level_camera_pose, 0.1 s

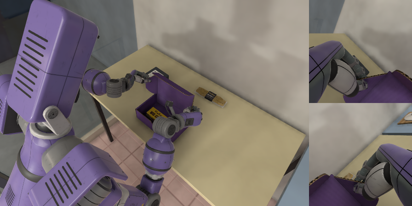R 162 690 530, 16 50 85, 98 3 -20, 0, tips 15 39 123, 21 50 124, 5 51 124, -13 51 121. L -43 691 724, 84 50 21, 25 -3 -97, 0, tips 16 -39 123, 22 -51 124, 5 -51 124, -13 -51 121. Base. Camera 893, -1 77 63, 100 2 0
R540673383516550585598503480000t500500500i500500500m500500500r500500500 L489673431584550521525497403000t500500500i500500500m500500500r500500500 B500500500

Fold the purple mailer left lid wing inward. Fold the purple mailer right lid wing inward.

R535675382526545585594510466000t504532484i498484492m500489494r501495498 L490674426584545531539490408001t504469484i497517491m500509495r501505498
